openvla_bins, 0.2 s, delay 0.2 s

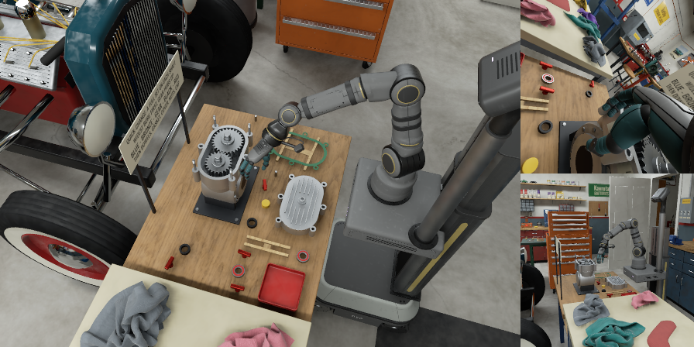R -16 -7 1312, -10 60 80, -84 37 -39, 50, tips 13 8 105, 20 71 106, 5 69 105. Base. Camera 2028, 1 -56 -83

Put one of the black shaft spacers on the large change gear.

124 158 149 129 126 117 150 128 125 128 128 128 128 128 129 128 128 128 128
